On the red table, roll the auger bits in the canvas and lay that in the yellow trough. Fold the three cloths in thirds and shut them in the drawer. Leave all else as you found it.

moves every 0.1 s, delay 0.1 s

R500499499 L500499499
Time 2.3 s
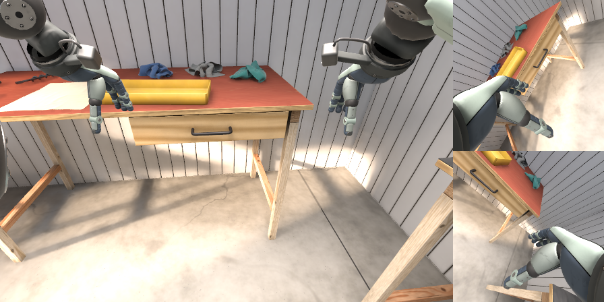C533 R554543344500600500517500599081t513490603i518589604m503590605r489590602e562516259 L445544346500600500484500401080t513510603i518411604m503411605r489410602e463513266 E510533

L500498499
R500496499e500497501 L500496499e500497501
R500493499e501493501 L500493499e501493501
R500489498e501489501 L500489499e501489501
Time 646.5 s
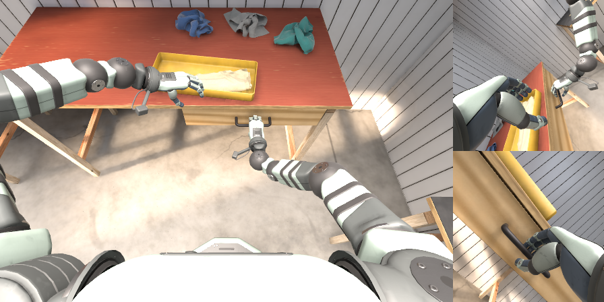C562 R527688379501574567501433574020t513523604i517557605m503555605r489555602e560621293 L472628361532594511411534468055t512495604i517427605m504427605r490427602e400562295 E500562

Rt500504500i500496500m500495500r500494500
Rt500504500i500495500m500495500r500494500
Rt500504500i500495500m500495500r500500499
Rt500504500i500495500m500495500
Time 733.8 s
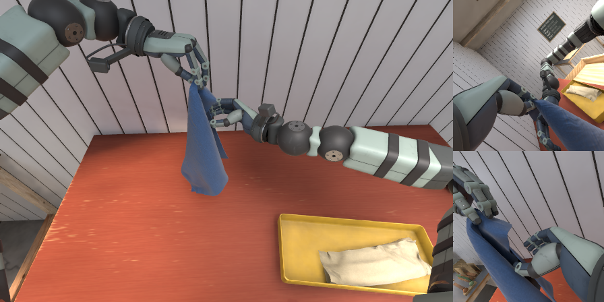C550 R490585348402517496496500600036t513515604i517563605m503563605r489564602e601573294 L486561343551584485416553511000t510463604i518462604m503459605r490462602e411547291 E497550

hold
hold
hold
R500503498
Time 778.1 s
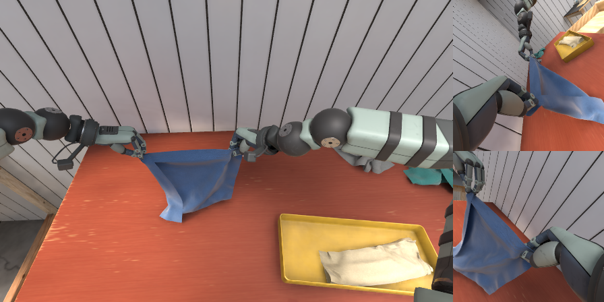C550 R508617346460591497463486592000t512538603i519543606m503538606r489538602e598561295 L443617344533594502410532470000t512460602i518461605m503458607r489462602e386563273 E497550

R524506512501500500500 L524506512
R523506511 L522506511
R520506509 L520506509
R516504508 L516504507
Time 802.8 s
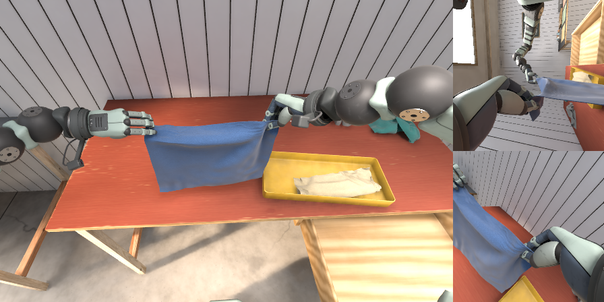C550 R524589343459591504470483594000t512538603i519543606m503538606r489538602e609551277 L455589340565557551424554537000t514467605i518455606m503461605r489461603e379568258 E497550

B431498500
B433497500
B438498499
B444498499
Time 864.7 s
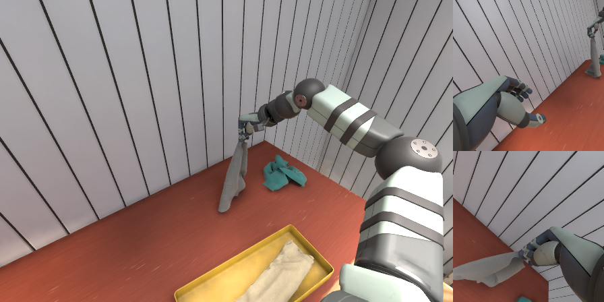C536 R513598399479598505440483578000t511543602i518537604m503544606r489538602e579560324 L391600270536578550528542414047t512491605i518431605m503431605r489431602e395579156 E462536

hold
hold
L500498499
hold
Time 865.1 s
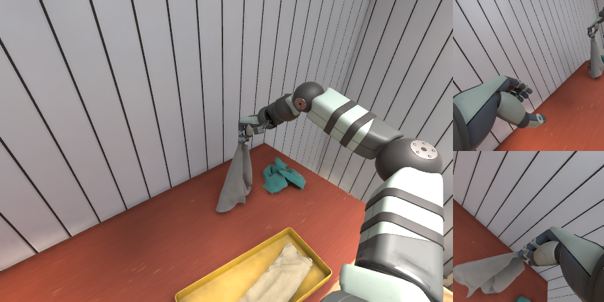C536 R513599399479598505440483578000t511543602i518537604m503544606r489538602e579561324 L391601270536578550528542414047t512491605i518431605m503431605r489431602e395580156 E462536

hold
R496494494 L501502498500500498500
R491489489500500501500 L502505498500499496500
R485484484500500502500 L502508498500499494500
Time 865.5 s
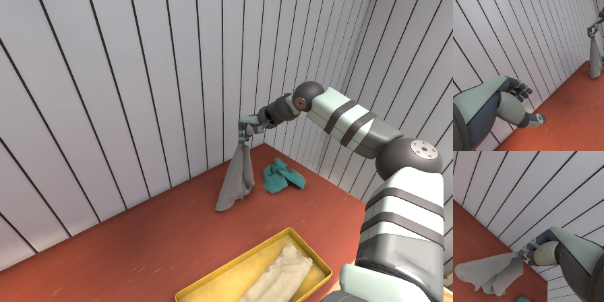C536 R511598398479598505440483578000t511543602i518537604m503544606r489538602e579561324 L391601269538578550529542414047t512491605i518431605m503431605r489431602e395581156 E462536

R481481480501499503500 L502509498500499493500
R479479478501499503500 L502510497500499492500
R479478479500500503500 L502511497500498492500
R480478479500500502500 L502510498500498492500
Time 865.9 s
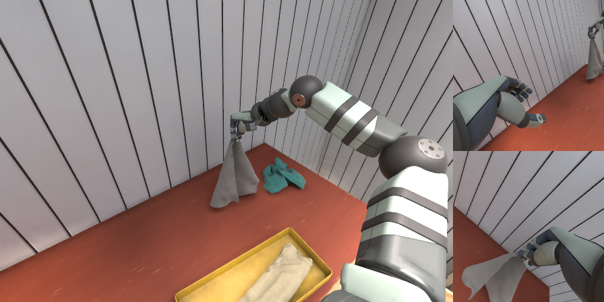C536 R504590390475597506440480577000t511543602i518537604m503544606r489538602e579558324 L392605269545574551534538414047t512491605i518431605m503431605r489431602e396581155 E462536

R480479479500499502500 L503511498500498492500
R480480479500499503500 L503510498500499492500
R479480479500499503500 L503511498500499492500
R479481478500499503500 L503510498500499492500
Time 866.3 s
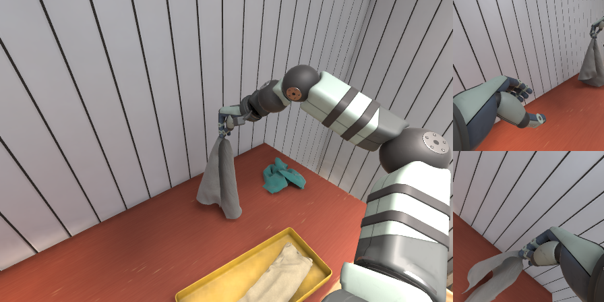C536 R495582382471596506440478577000t511543602i518537604m503544606r489538602e577554323 L393610269552568552540534415047t512491605i518431605m503431605r489431602e396582155 E462536

R478484477 L502510498500498492500
R478487476500499502500 L502510498500498491500
R477489476500499502500 L503512498500498491500
R476492476499499502500 L503511498500499492500
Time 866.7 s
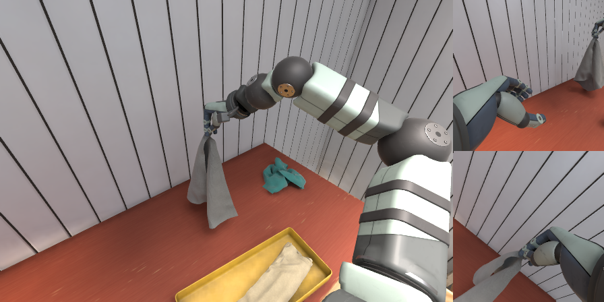C536 R486576373469595505440476576000t511543602i518537604m503544606r489538602e574549323 L394614268559561553546528416047t512491605i518431605m503431605r489431602e397583154 E462536

R476495475499498501500 L503511498500499492500
R476496475499498501500e487492503 L503510498500499492500
R476495475499498502500 L503510498500498492500
R476496475499498502500 L503511498500498492500
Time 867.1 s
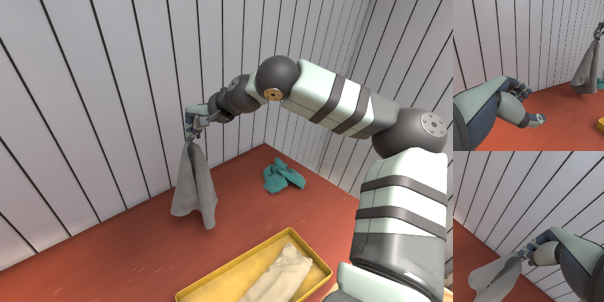C536 R475573363467594503439476575000t511543602i518537604m503544606r489538602e569546324 L396618268564554554551523417047t512491605i518431605m503431605r489431602e396583155 E462536

R476496474499498501500 L504511498500499492500
R476495474499498501500 L504511498500499492500
R476495475499498502500 L503511498500499492500
R476496475499498502500 L503511498500498492500
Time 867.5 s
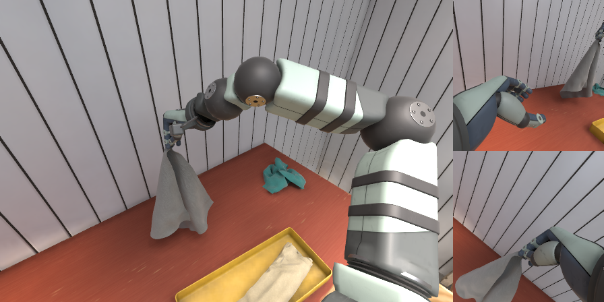C536 R465572353465594501437476574000t511543601i518537604m503544606r489538602e562540323 L397623267569546556555516418047t512491605i518431605m503431605r489431602e396584156 E462536

R476496475 L504511498500498492500
R477495475499498501500 L504510498500498492500
R477495475498498501500 L503510498500499492500
R477496475498498502500e477491499 L504511499500499492500
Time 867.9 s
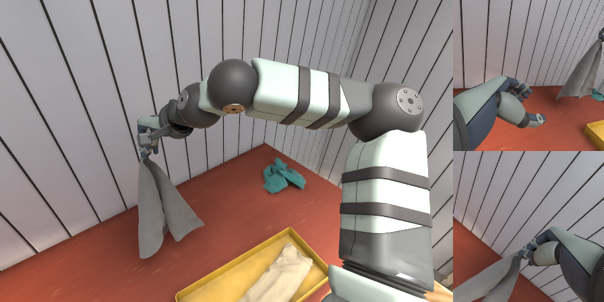C536 R454570343464593499436476573000t511543601i518537604m503544606r489538602e554535322 L398628267573538557559510420047t512491605i518431605m503431605r489431602e395584157 E462536

R476496476e476492498 L504511499500499492500
R479497478499498501500e478492497 L504510499500499493500
R481496480e480492496 L503508499500499493500
R486496484499499501500 L503506499500499495500
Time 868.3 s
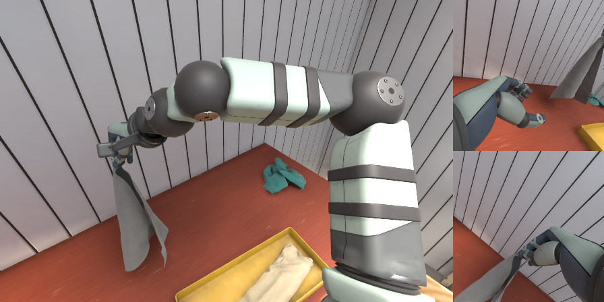C536 R445569333463593497434476571000t511543601i518537604m503544606r489538602e545531321 L399632267576530558560503420047t512491605i518431605m503431605r489431602e393584160 E462536

R491498488500499501500 L503505499500499496500
R496499494
R500499498
hold
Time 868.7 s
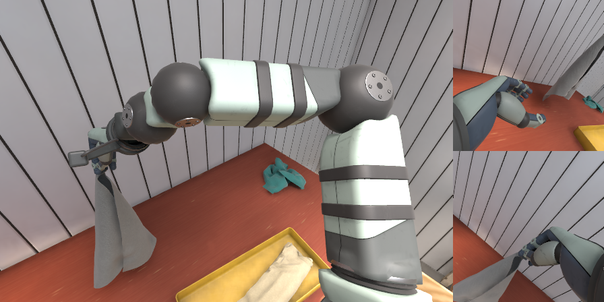C536 R440568329462592496434476571000t511543601i518537604m503544606r489538602e542530320 L400634267576526559561500421047t512491605i518431605m503431605r489431602e393585161 E462536

hold
hold
hold
R503499500
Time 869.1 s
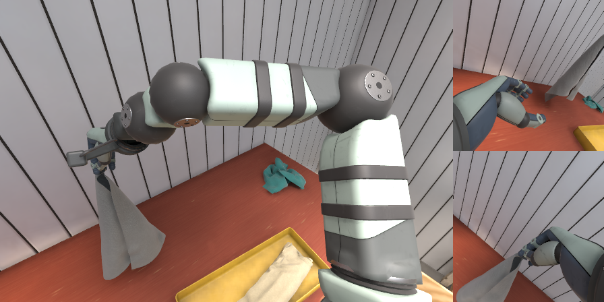C536 R440568329462592496434476571000t511543601i518537604m503544606r489538602e542530320 L400634266576526559561500421047t512491605i518431605m503431605r489431602e393585161 E462536

hold
hold
hold
E502500
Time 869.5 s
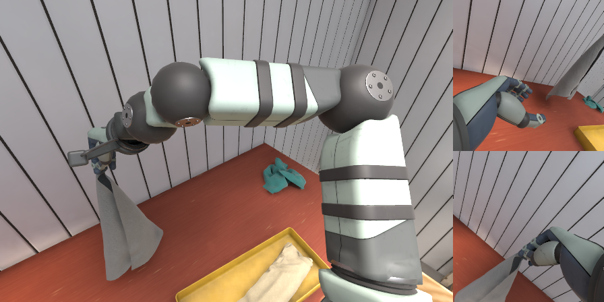C536 R441568329462592496434476571000t511543601i518537604m503544606r489538602e543530320 L400634266576526559561500421047t512491605i518431605m503431605r489431602e393585161 E462536

E516503
E545508
E578514
E603518
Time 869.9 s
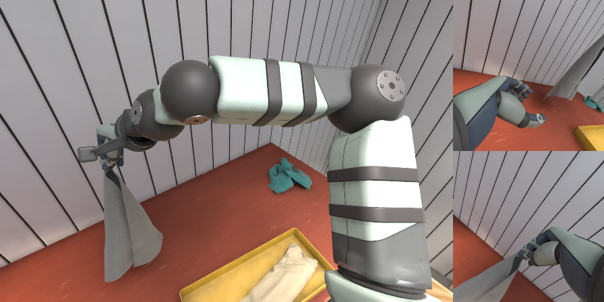C537 R450568335462592500441476577000t511543601i518537604m503544606r489538602e551530316 L404633276582526552553500415047t512491605i518431605m503431605r489431602e387584172 E467537

E611519
E598516
E567511
hold
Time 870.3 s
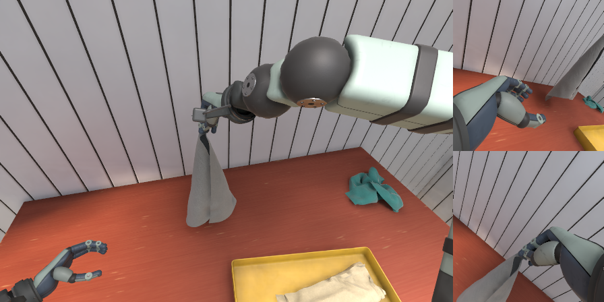C541 R499566346465592516479476595000t511543601i518537604m503544606r489538602e583528287 L432632313596526512513500401047t512491605i518431605m503431605r489431602e373583225 E492541

hold
hold
hold
hold
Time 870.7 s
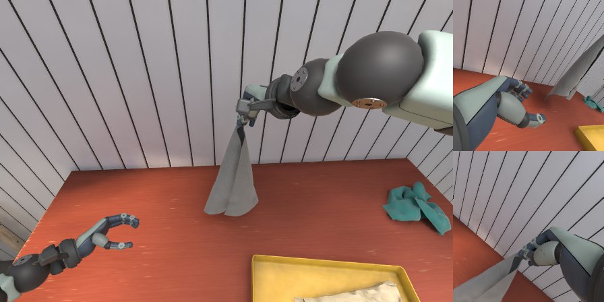C542 R509566346467592519486476596000t511543601i518537604m503544606r489538602e587528280 L439632318597526505505500400047t512491605i518431605m503431605r489431602e373582236 E497542

hold
hold
hold
hold
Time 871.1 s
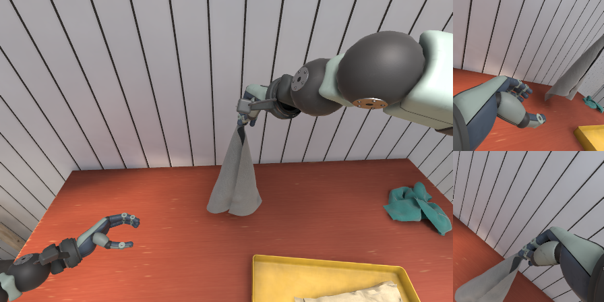C542 R509566346467592519487476596000t511543601i518537604m503544606r489538602e587528280 L439632318597526505505500400047t512491605i518431605m503431605r489431602e373582236 E497542

hold
hold
hold
hold
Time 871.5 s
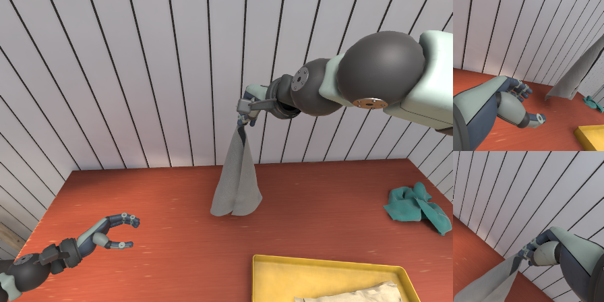C542 R509566346467592519487476596000t511543601i518537604m503544606r489538602e587528280 L439632318597526505505500400047t512491605i518431605m503431605r489431602e373582236 E497542

hold
hold
hold
hold
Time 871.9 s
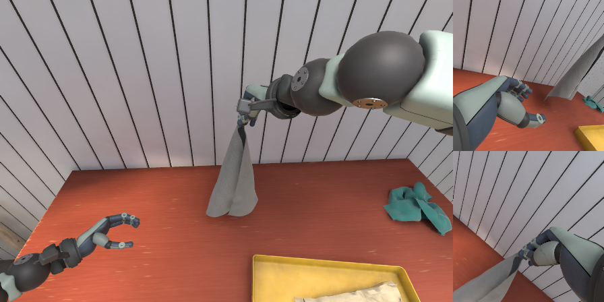C542 R509566346467592519487476596000t511543601i518537604m503544606r489538602e587528280 L439632318597526505505500400047t512491605i518431605m503431605r489431602e373582236 E497542

hold
hold
hold
hold
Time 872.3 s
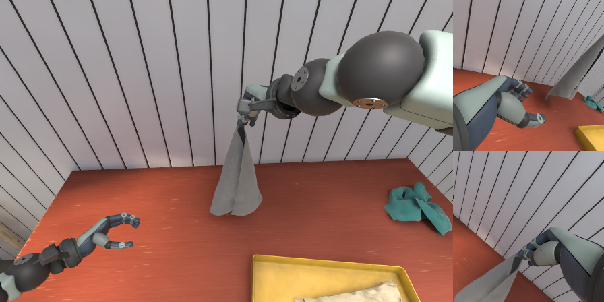C542 R509566346467592519487476596000t511543601i518537604m503544606r489538602e587528280 L439632318597526505505500400047t512491605i518431605m503431605r489431602e373582236 E497542

hold
hold
hold
hold
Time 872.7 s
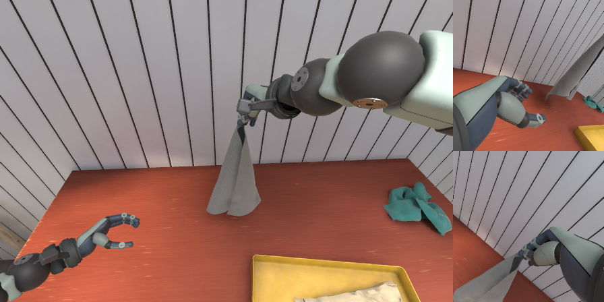C542 R509566346467592519487476596000t511543601i518537604m503544606r489538602e587528280 L439632318597526505505500400047t512491605i518431605m503431605r489431602e373582236 E497542

hold
hold
hold
hold
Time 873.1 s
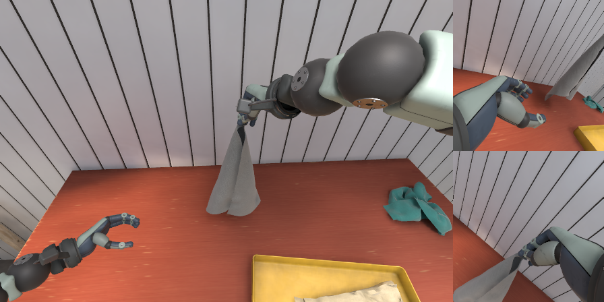C542 R509566346467592519487476596000t511543601i518537604m503544606r489538602e587528280 L439632318597526505505500400047t512491605i518431605m503431605r489431602e373582236 E497542

hold
hold
hold
hold
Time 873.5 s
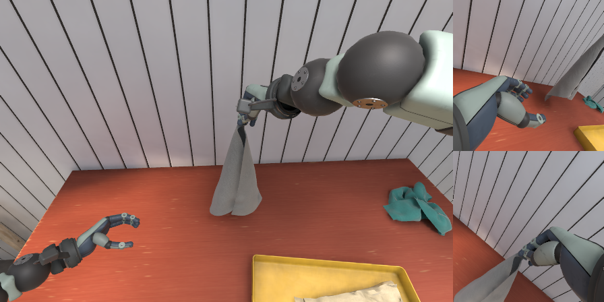C542 R509566346467592519487476596000t511543601i518537604m503544606r489538602e587528280 L439632318597526505505500400047t512491605i518431605m503431605r489431602e373582236 E497542

hold
hold
hold
hold
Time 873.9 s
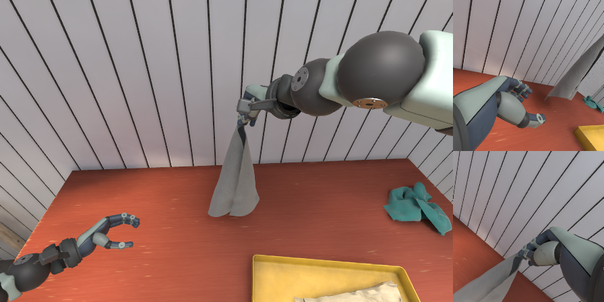C542 R509566346467592519487476596000t511543601i518537604m503544606r489538602e587528280 L439632318597526505505500400047t512491605i518431605m503431605r489431602e373582236 E497542

hold
hold
hold
hold
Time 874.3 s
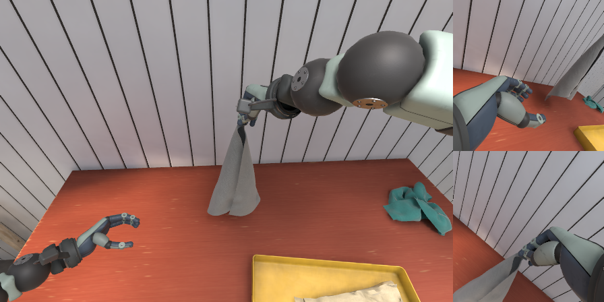C542 R509566346467592519487476596000t511543601i518537604m503544606r489538602e587528280 L439632318597526505505500400047t512491605i518431605m503431605r489431602e373582236 E497542

hold
hold
hold
hold
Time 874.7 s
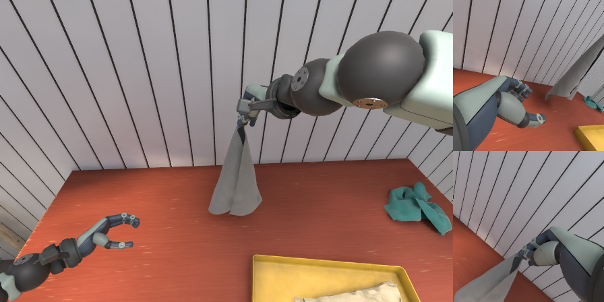C542 R509566346467592519487476596000t511543601i518537604m503544606r489538602e587528280 L439632318597526505505500400047t512491605i518431605m503431605r489431602e373582236 E497542

hold
hold
hold
hold
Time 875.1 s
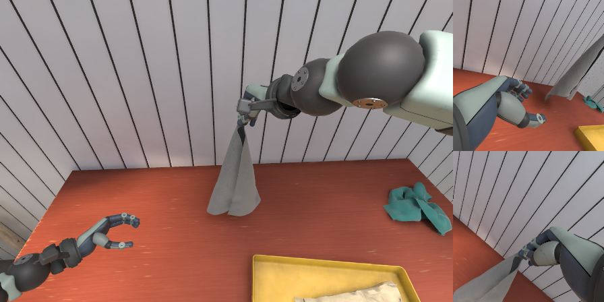C542 R509566346467592519487476596000t511543601i518537604m503544606r489538602e587528280 L439632318597526505505500400047t512491605i518431605m503431605r489431602e373582236 E497542

hold
hold
hold
hold
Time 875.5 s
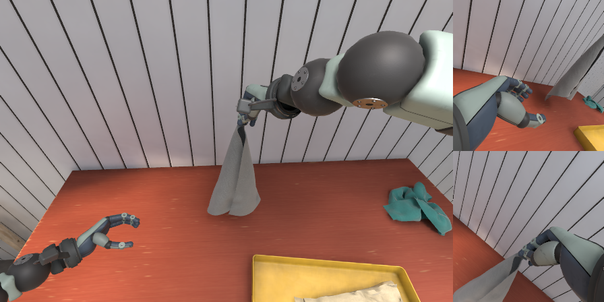C542 R509566346467592519487476596000t511543601i518537604m503544606r489538602e587528280 L439632318597526505505500400047t512491605i518431605m503431605r489431602e373582236 E497542

hold
hold
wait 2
L511499499500497499500t500497500i500503500m500502500r500502500
L523500499501494498500t500494500i500505500m500505500r500505500
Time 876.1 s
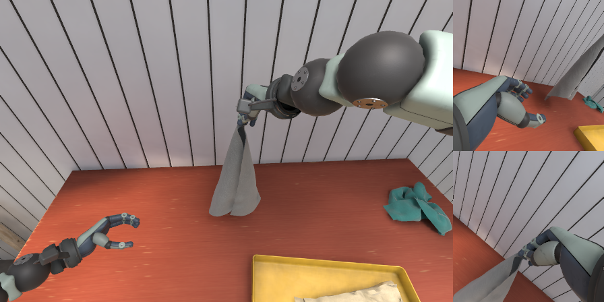C542 R509566346467592519487476596000t511543601i518537604m503544606r489538602e587528280 L439632318597526505505500400047t512491605i518431605m503431605r489431602e373583236 E497542

L535501499501491497500t500499500i500501500m500500501
L543501499501489497500t501489499i500506500m500503500
L546501499501487496500t500499500i500501500
L546501500501487496500t501493499i500504500m500503499
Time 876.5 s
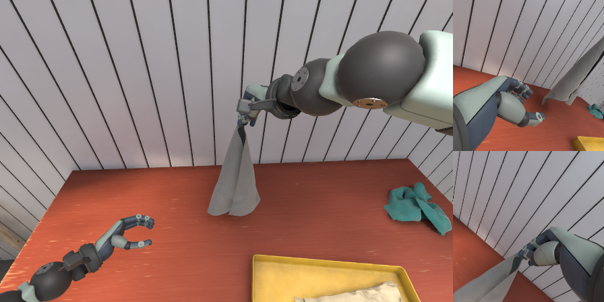C542 R509566346467592519487476596000t511543601i518537604m503544606r489538602e587528280 L454632319596522518519501402036t513484604i518436605m503434605r489435602e375585247 E497542

L546502500501487496500t500502500i500499500m500501500
L547501500502487496500
L547501500502487495500i500499500e539552544
L546500500501487495500e545560531
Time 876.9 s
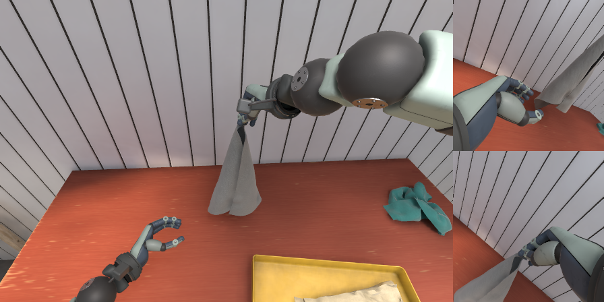C542 R509566346467592519487476596000t511543601i518537604m503544606r489538602e587528280 L473633320592516536536502407035t513484604i518436605m503436605r489436602e386601267 E497542

L543501499501488496500e547563516
R501499498 L538501498501489497500e547561503
L529501499501491497500e540549495
L520500499501493498500e530533492
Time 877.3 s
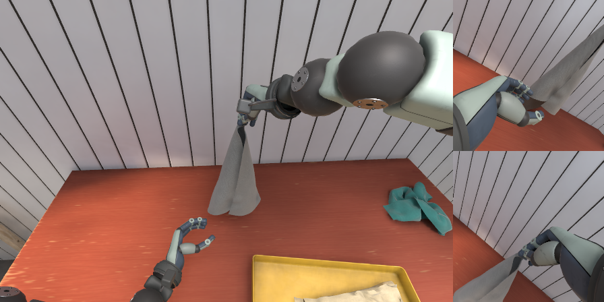C542 R509566346466592519487476596000t511543601i518537604m503544606r489538602e587528279 L490633320586510550551500414036t513484604i518436605m503436605r489436602e404625270 E497542

L511500499e517518494
L504500499
hold
hold
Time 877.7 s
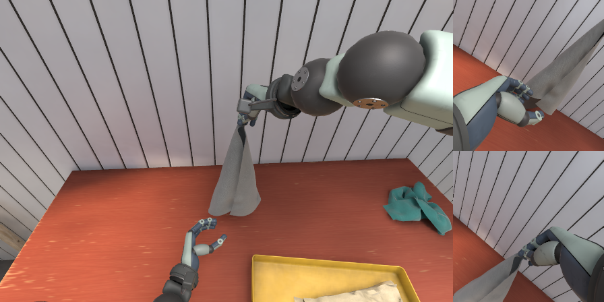C542 R509566346466592519487476596000t511543601i518537604m503544606r489538602e587528280 L494633321583509554555500416036t513484604i518436605m503436605r489436602e409630269 E497542

hold
hold
hold
hold
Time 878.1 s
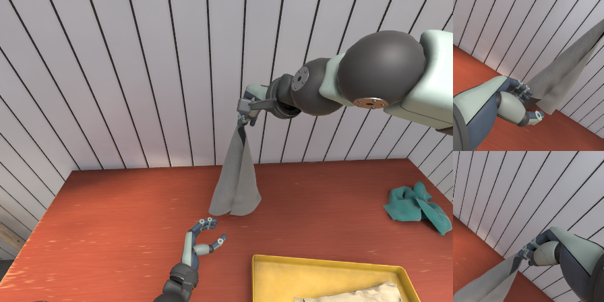C542 R509566346466592519487476596000t511543601i518537604m503544606r489538602e587528280 L494633321584509554554500416036t513484604i518436605m503436605r489436602e409629269 E497542

hold
hold
hold
hold
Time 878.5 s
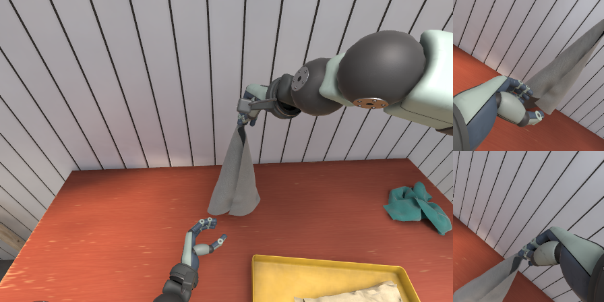C542 R509566346466592519487476596000t511543601i518537604m503544606r489538602e587528280 L494633321584509554554500416036t513484604i518436605m503436605r489436602e409629269 E497542

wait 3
L501500501
L502501502500501499500e499500498
L503502504e498501496
L503503506501501499500e499501497
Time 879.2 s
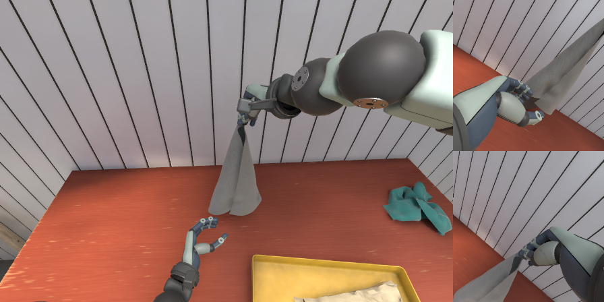C542 R509566346466592519487476596000t511543601i518537604m503544606r489538602e587528280 L494634322584508553554500416036t513484604i518436605m503436605r489436602e408630268 E497542

L504503506
L504503506500502499500
L504503506
L503504506501501500500
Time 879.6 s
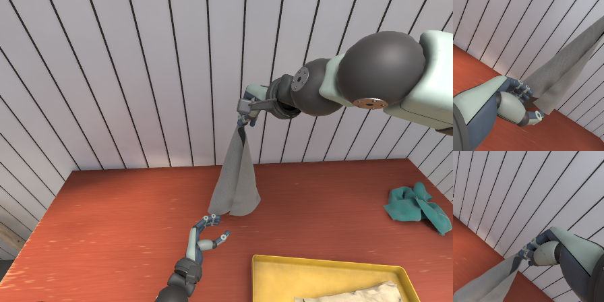C542 R509566346466592519487476596000t511543601i518537604m503544606r489538602e587528280 L496636325585507552552500415036t513484604i518436605m503436605r489436602e408629269 E497542

L504503506501501499500
L504503506501502499500
L504502506
L503502507500502500500
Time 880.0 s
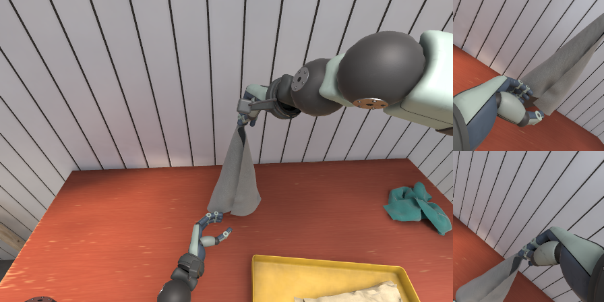C542 R509566346466592519487476596000t511543601i518537604m503544606r489538602e587528280 L497637328586506550550500414036t513484604i518436605m503436605r489436602e409628271 E497542

L503501507
L501501508500501500500
L502500507e500493509
L501499508501502500500e499492509
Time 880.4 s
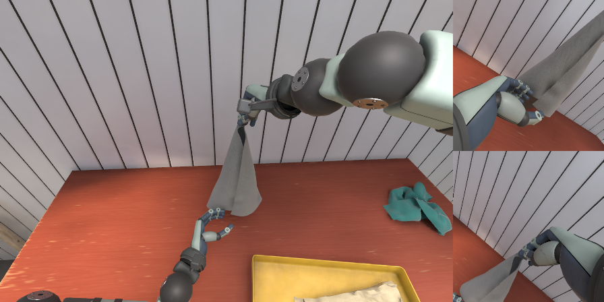C542 R509566346466592519487476596000t511543601i518537604m503544606r489538602e587528280 L498638331587505549549500413036t513484604i518436605m503436605r489436602e409626273 E497542

L502499507
L501499506500501500500
L501499504
L500499503500501500500
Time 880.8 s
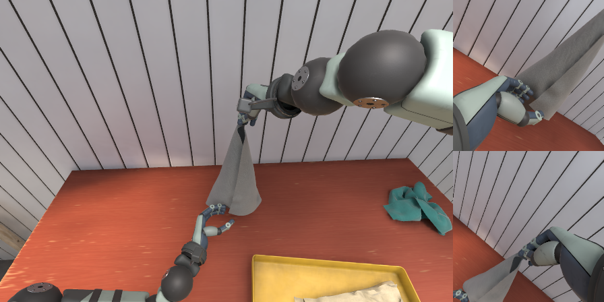C542 R509566346466592519487476596000t511543601i518537604m503544606r489538602e587528279 L499637334588505547547500412036t513484604i518436605m503436605r489436602e409624275 E497542

hold
hold
hold
hold
